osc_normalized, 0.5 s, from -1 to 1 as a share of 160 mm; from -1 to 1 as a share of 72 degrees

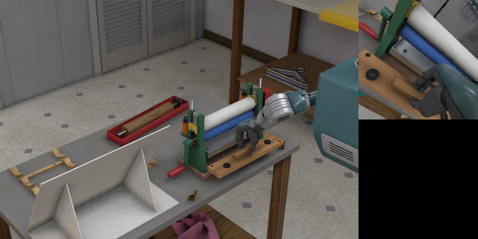R 506 -138 81, 0 0 -100, 100 -2 0, 12, tips 15 33 124, 23 60 125, 6 60 126, -10 42 57, -21 38 54. Base. Camera -491 1057 1116, 64 -57 -51, -67 -74 -1

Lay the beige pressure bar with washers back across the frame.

[0.076, -0.003, 0.752, 0.000, 0.000, 0.000, 1.00, 0.000, 0.000, 0.000, 0.000, 0.000, 0.000, 0.000, 0.000, 0.000, 0.000, 0.000, 0.000, 0.000, 0.000, 0.000, 0.000, 0.000, 0.000]
